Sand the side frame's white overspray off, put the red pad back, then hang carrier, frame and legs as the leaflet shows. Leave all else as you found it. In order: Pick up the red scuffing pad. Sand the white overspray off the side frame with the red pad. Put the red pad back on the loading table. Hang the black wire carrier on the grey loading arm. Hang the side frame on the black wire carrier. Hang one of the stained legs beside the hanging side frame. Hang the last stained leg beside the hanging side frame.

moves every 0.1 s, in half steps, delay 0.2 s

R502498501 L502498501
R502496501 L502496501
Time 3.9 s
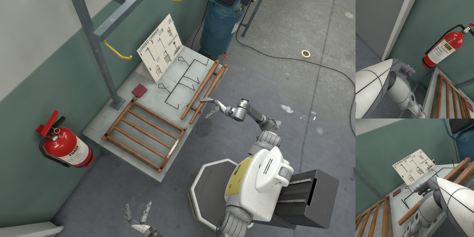C566 R571808401412544482479499598104t509490633i525612635m507613635r489613631e694834384 L475796254498541591594470516104t509510633i525388635m506387635r489387631e549820162

R502488501e500490500 L503488499e500490500
R501478498e501478498 L503476499e502478501
R501468498e501468498 L502466501e502468501
R502460501e500462500 L500460500e500460500
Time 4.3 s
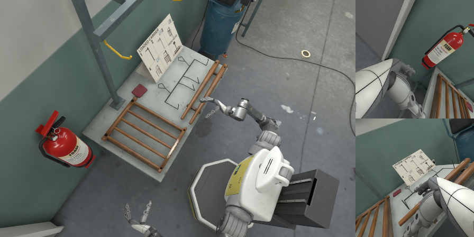C566 R571806401412544482479499598104t509490633i525612635m507613635r489613631e694831384 L475793254498541591594470516104t509510633i525388635m506387635r489387631e549818162

R502450501e496456505 L500450500e496454499
R502444501e495454509 L503444499e494450498
R503448499e496454507 L503448499e496452499
R501456498e499458504 L502454501e498458499
